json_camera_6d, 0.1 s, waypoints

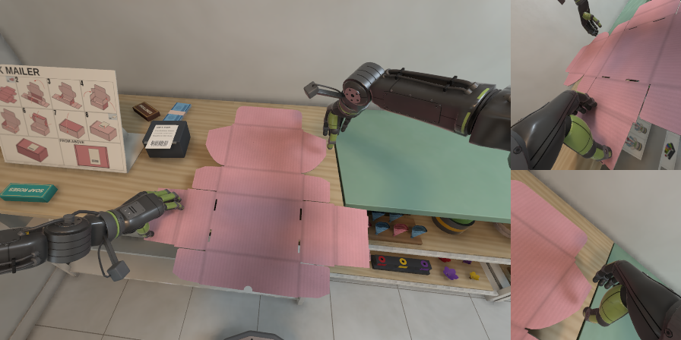R 212 -92 687, -3 76 65, 12 -64 76, 52, tips 15 14 124, 21 80 125, 4 81 125, -13 82 122, -27 83 109. L -236 130 622, 6 37 93, -67 71 -24, 83, tips 14 1 124, 21 -96 125, 4 -98 125, -12 -96 122, -27 -96 107. Base. Head 7 48. Camera 570, 0 -67 -74
{"right": {"position": [0.212, -0.092, 0.687], "rotation": [-0.993, -0.098, 0.073, 0.119, -0.641, 0.758], "gripper": 0.052, "thumb": [0.015, 0.014, 0.124], "index": [0.021, 0.080, 0.125], "middle": [0.004, 0.081, 0.125], "ring": [-0.013, 0.082, 0.122], "little": [-0.027, 0.083, 0.109]}, "left": {"position": [-0.236, 0.130, 0.622], "rotation": [0.742, 0.602, -0.294, -0.667, 0.706, -0.238], "gripper": 0.083, "thumb": [0.014, 0.001, 0.124], "index": [0.021, -0.096, 0.125], "middle": [0.004, -0.098, 0.125], "ring": [-0.012, -0.096, 0.122], "little": [-0.027, -0.096, 0.107]}, "base": [0.000, 0.000, 0.000], "head": [0.120, 0.840]}

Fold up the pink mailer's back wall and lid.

{"right": {"position": [0.202, -0.090, 0.705], "rotation": [-0.992, -0.095, 0.079, 0.117, -0.530, 0.840], "gripper": 0.052, "thumb": [0.015, 0.014, 0.124], "index": [0.021, 0.080, 0.125], "middle": [0.004, 0.081, 0.125], "ring": [-0.013, 0.081, 0.122], "little": [-0.027, 0.083, 0.109]}, "left": {"position": [-0.238, 0.137, 0.637], "rotation": [0.748, 0.587, -0.309, -0.659, 0.710, -0.248], "gripper": 0.084, "thumb": [0.022, 0.005, 0.124], "index": [0.020, -0.097, 0.125], "middle": [0.005, -0.091, 0.126], "ring": [-0.012, -0.096, 0.122], "little": [-0.028, -0.096, 0.106]}, "base": [0.000, 0.000, 0.000], "head": [0.120, 0.840]}
